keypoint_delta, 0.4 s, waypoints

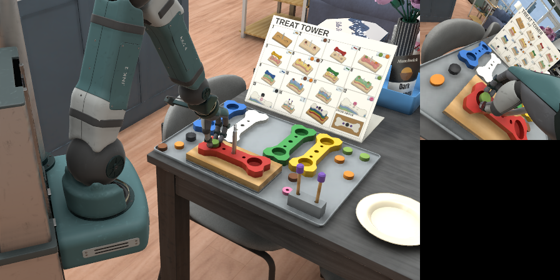R 27 768 1201, 0 100 0, 59 0 81, 22, tips 15 28 124, 23 65 125, 6 65 125. Base. Camera 834, 1 54 84, 100 -2 0

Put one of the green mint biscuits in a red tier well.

R500500500496500494504500506t500495500i500504500m500504500 B500500500
